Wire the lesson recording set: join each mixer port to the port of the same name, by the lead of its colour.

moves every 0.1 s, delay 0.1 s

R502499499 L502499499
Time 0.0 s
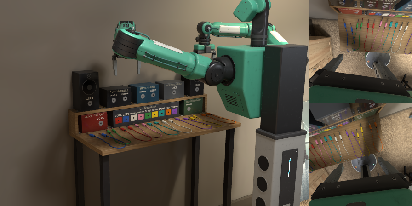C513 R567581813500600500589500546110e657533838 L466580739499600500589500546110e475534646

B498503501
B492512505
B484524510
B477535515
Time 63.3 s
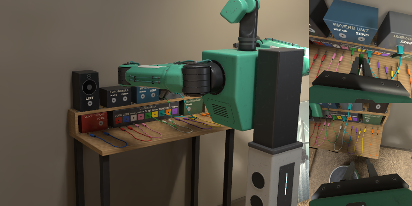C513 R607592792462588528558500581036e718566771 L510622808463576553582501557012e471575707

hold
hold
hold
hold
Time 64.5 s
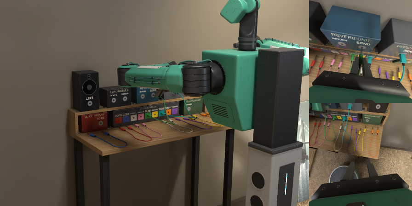C513 R607592792462588528558500581036e718566771 L504622814464576555583499555012e471576707

hold
hold
hold
hold
L498499501
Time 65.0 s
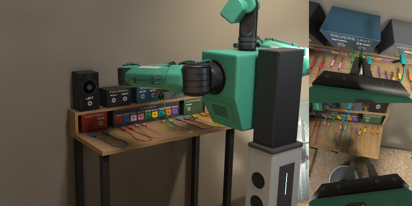C513 R607592792462588528558500581036e718566771 L504622814464576555583499555012e471576707

L496499504
L496499505
L495499505
L494499507
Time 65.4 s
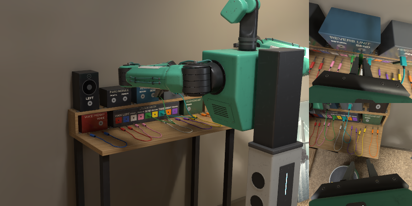C513 R607592792462588528558500581036e718566771 L503622816464576554583500555012e472576708

L494499507e504498504
L494499507e504498504
L492499510e504499504
L490499511
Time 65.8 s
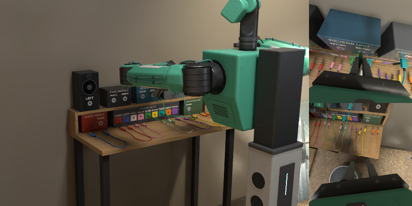C513 R607592792462588528558500581036e718566771 L502622817464577554583500556012e473575709

L490499512
hold
L494499506
hold
hold
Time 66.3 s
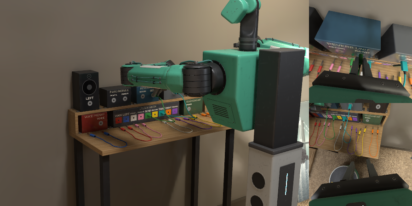C513 R607592792462588528558500581036e717566771 L500622819465577553583500555012e474575710

L497499502
L499499498
L500499497
hold
hold
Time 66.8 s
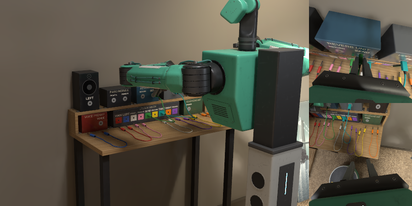C513 R606592793462588528558500581036e718566771 L500622819464576555583499555012e473575709

hold
L500498498500499500522
hold
hold
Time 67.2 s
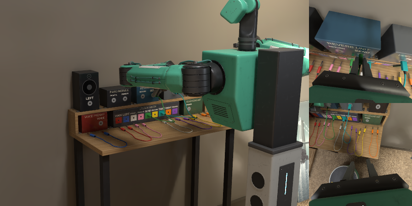C513 R607592793462588528558500581036e718566771 L500622819464576555583499555012e473575709

hold
hold
hold
L500498497
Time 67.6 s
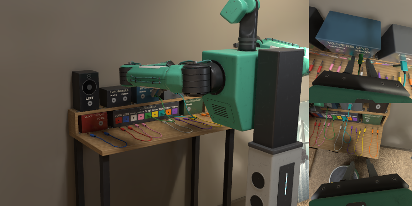C513 R607592792462588528558500581036e718566771 L501622819464576554583499556034e473575709

L505489491
L507479482
L499479472
L487485465e477492477
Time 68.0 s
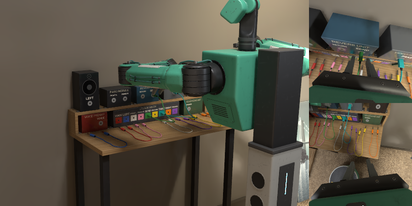C513 R607592793462588528558500581036e718566771 L502618815464576554583499556034e471573707

L473498465e473497470
L464508467e473503467
L461513469499500500500e475505466
L461512469
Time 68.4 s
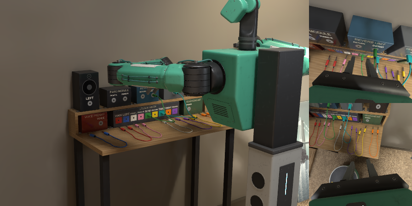C513 R607592792462588528558500581036e718566771 L492616801464576555583499556034e459572694

L462512469
L462513469
L463516470500499500500e483506463
L464522471e486506465
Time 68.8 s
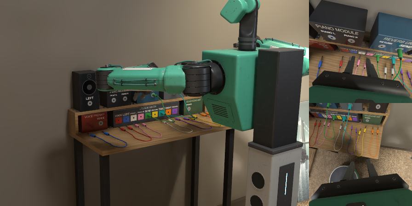C513 R607592792462588528558500581036e718566771 L475622788464576554583500556034e449575677

L468528475
L473533478499500500500
L480533483
L487527489500499500500
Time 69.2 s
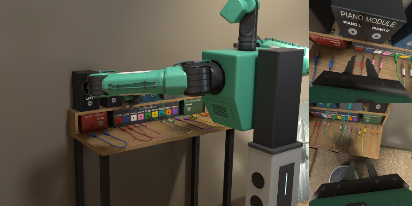C513 R607592792462588528558500581036e718566771 L461634777464576553583500556034e444579663

L494515495
L499505498
L501500499
L501500499
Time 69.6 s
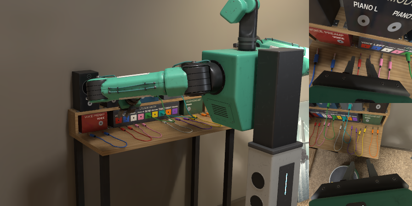C513 R606592792462588528558500581036e718566771 L458642774463577553582500557034e444583660

hold
hold
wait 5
L501510500e501502503
L502521500500501500500
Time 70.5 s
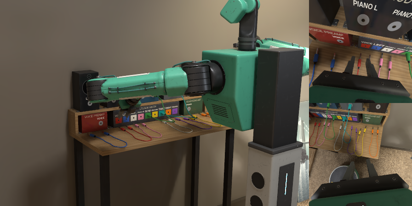C513 R607592792462588528558500581036e718566771 L458642774463577553582500557034e444583660

L501528499
L501529499
L501525499
L500518500
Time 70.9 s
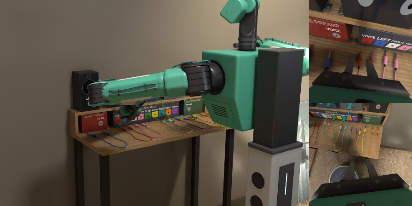C513 R607592792462588528558500581036e718566771 L458654774464577553583500556034e445588661

L500510499
L500504499
hold
hold
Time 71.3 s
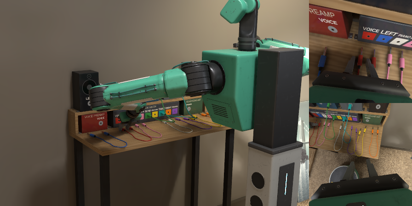C513 R607592792462588528558500581036e718566771 L459659774464577553583500556034e446592662

hold
L500500499500500500466
hold
hold
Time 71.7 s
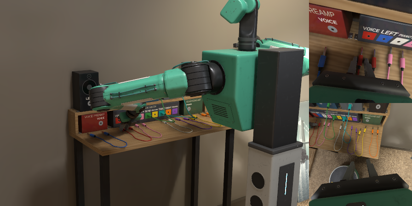C513 R607592792462588528558500581036e718566771 L458660774464577553583500556013e446592662

hold
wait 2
L503495494e498495498
L509488486e496492492
L512478480e494489487
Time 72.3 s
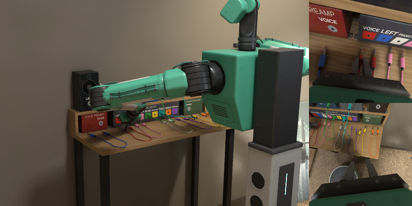C513 R606592792462588528558500581036e718566771 L459659774464577553583500556012e446591662

L513468479
L501470481
L479482486
L464495489
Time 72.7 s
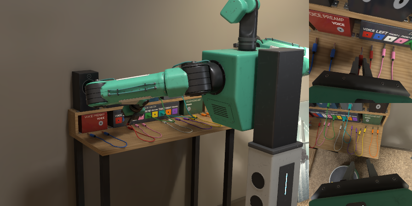C513 R607592792462588528558500581036e718566771 L463648765464577553583500556012e443585655

L458505490e496494481
L463509492
L470507494500499500500
L480505496
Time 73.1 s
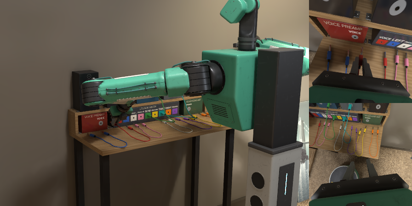C513 R606592792462588528558500581036e718566771 L446649762464577553583500556012e441583646

L491501498500500500500
L498499500
hold
hold
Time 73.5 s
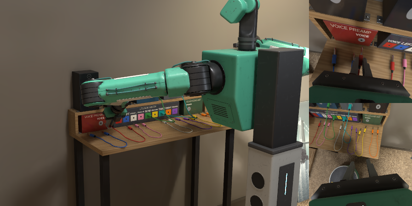C513 R606592792462588528558500581036e718566771 L441650761464577553583500556012e441583645

hold
L492501505
L485502510
L488502511
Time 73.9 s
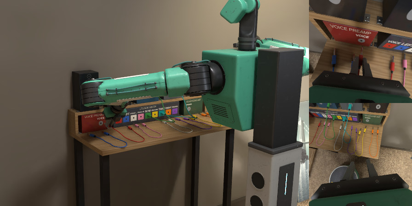C513 R607592792462588528558500581036e718566771 L439651762464577553583500556012e441583646

L493500509
L495498507
L496498505
hold
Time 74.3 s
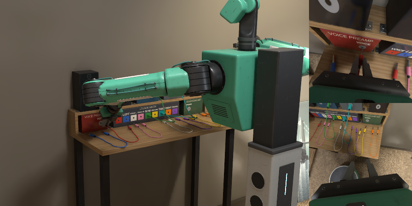C513 R606592792462588528558500581036e718566771 L435651767464577552583500556012e442584649

hold
hold
L499498502
L497498505
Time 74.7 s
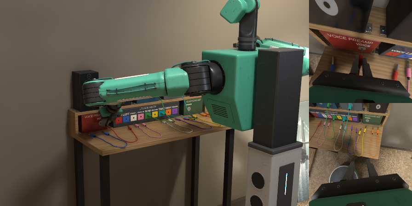C513 R606592792462588528558500581036e718566771 L434651767464577552582500557012e442584650

L496499506e501497508
L496499506501501500500
L496498506
L496498507
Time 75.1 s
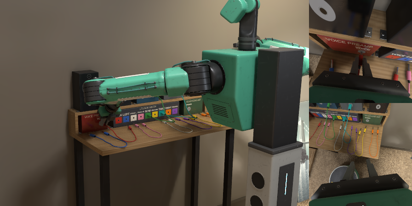C513 R606592792462588528558500581036e718566771 L432651770464577553583500556012e442583652

L495498508
L494498509
L493498510
L494498510
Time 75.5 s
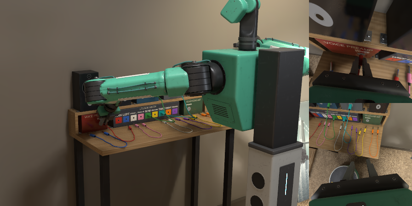C513 R607592792462588528558500581036e718566771 L431651772465578552583500556012e443583654

L495498507
hold
hold
L499498502
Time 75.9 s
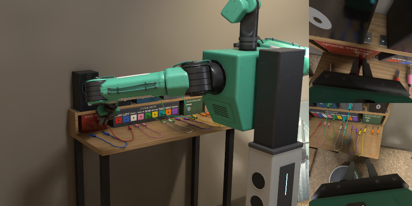C513 R607592792462588528558500581036e718566771 L431651772465578552583500556012e443584655

L501498498
L502498498
hold
hold
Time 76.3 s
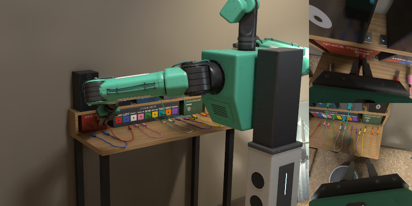C513 R606592793462588528558500581036e718566771 L431652772464577553583500556012e443584654

hold
L501499499500500500500
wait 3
L500499499
hold
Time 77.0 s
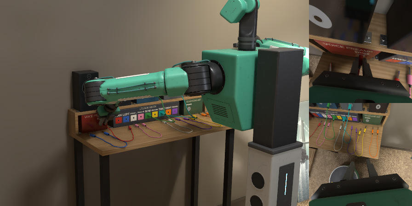C513 R607592792462588528558500581036e718566771 L431652772464577553583500556012e443584654

hold
hold
L500499499500500500522
hold
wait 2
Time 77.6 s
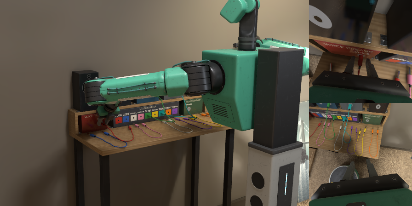C513 R606592792462588528558500581036e718566771 L431652772464577552583500556034e443584654

hold
L504492494
L510482487
L518476486500503500500
L529475490500507500500
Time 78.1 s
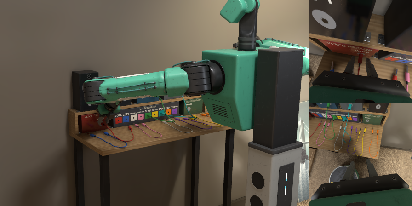C513 R606592792462588528558500581036e718566771 L434647769464577553583500556034e442581650

L537483501500510500500
L542494514500513500500e502498514
L543500522500515500500e504500522
L543501523501515500500e505501524
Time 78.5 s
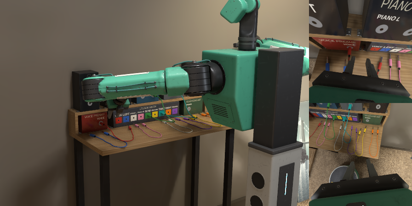C513 R607592792462588528558500581036e718566771 L448641771472577557590500544034e442580651

L540501519501514500500
L533500514500512500500
L521500508500508500500
L508501503
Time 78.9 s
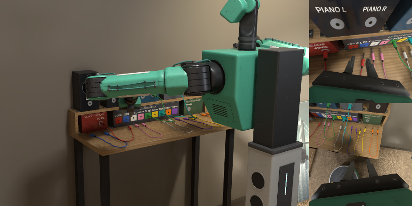C513 R607592792462588528558500581036e718566771 L465642779484577562597501524034e443580659

hold
hold
L500500499
L500500499
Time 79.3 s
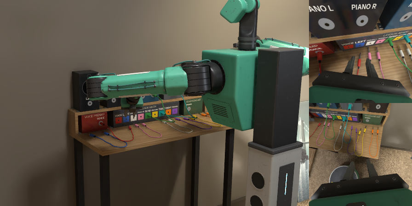C513 R606592792462588528558500581036e718566771 L467642781486577563598500521034e444581661

hold
hold
L500510499500499500500
L501521499
L501528500500499500500e504513506
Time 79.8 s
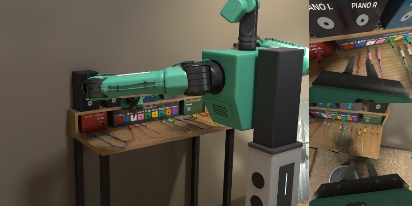C513 R607592792462588528558500581036e718566771 L467644781486577563598500522034e444582661

L500529500e504514505
L500525499500499500500e504514504
L500519499e503511502
L501510499e502505502
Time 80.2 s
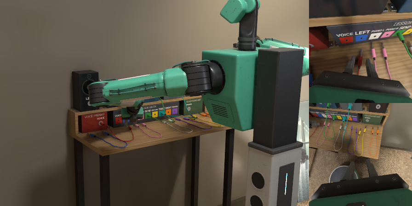C513 R607592792462588528558500581036e718566771 L467657781485577562597500523034e446588663

L500504499
hold
hold
L500500499
hold
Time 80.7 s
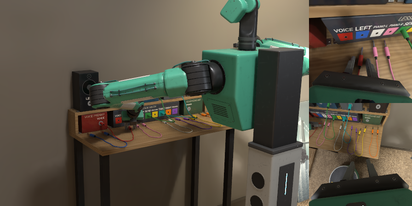C513 R607592792462588528558500581036e718566771 L467660781485577562597500523034e446589663

hold
L500500499500500500466
hold
hold
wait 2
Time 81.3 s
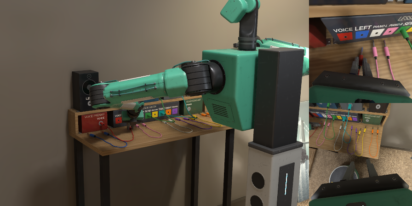C513 R607592792462588528558500581036e718566771 L467660781485577562597500523012e446590663

hold
L501495493
L504488483
L505476476501499500500
L505466475501498500500
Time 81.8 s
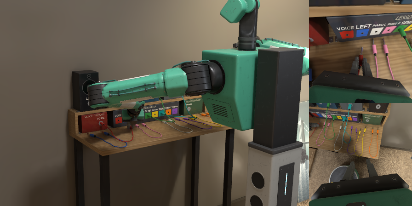C513 R606592793462588528558500581036e718566771 L468656776485577562597500524012e445589660

L502473483500492500500
L498493494499481500500e503501512
L496508501499477500500
L496513503499479500500
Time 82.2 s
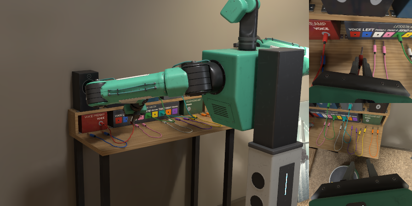C513 R607592792462588528558500581036e718566771 L469649771473577558591500542012e444586656

L498510501500486500500
L499504499500494500500
L499499499
L499498500
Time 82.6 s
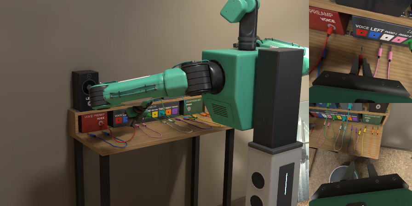C513 R607592792462588528558500581036e718566771 L467653772464578552582500557012e446590662

hold
hold
hold
hold
L491497506
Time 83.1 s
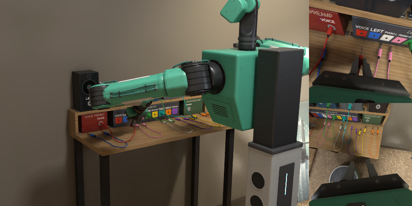C513 R607592792462588528558500581036e718566771 L467653772464578552583500556012e446590663

L482496514500499500500
L481496516
L484497515e502495510
L489498511
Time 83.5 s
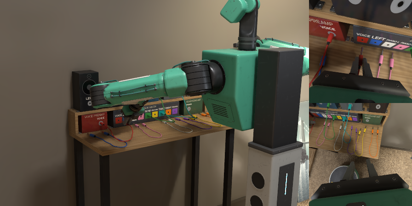C513 R607592792462588528558500581036e718566771 L461652777464578551582500557012e447590665

L493498507
L495498505
L497499504
L498499502
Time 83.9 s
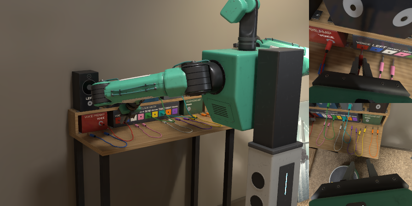C513 R607592792462588528558500581036e718566771 L457651782464578552582501557012e447588668

hold
hold
hold
L499499502
L497499504
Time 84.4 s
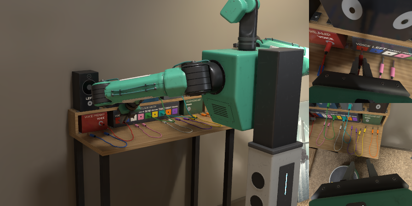C513 R607592792462588528558500581036e718566771 L457651782464578551582501557012e448588668

L496499506
L496499506
L496499506
L495499507
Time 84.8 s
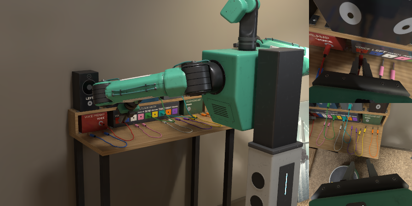C513 R607592792462588528558500581036e718566771 L455651785464578551582500557012e448589670

L495499507
L494499508
L492499511501500500500
L492498511
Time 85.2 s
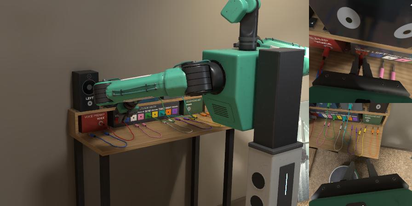C513 R607592792462588528558500581036e718566771 L454651786464578551582501557012e449589672

L494498508
L496498506
hold
hold
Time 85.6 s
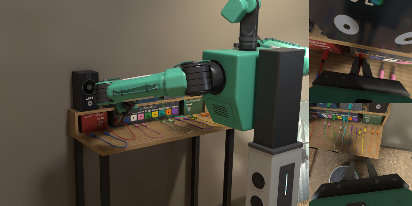C513 R607592792462588528558500581036e718566771 L453652788464579550582501557012e450589673

L499498502
L501498498
L502498498
hold
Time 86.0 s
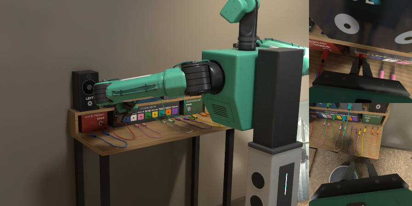C513 R606592793462588528558500581036e718566771 L453652788464578551582501557012e449589672

hold
L502498499501500500521
hold
hold
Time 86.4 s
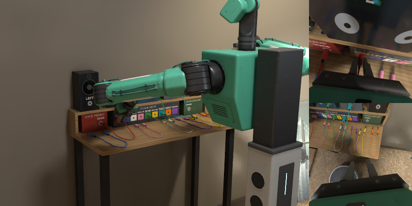C513 R606592792462588528558500581036e718566771 L453651788464578551582500557027e449589672

hold
L502495495e498494498
L506485489
L514478487500501500500
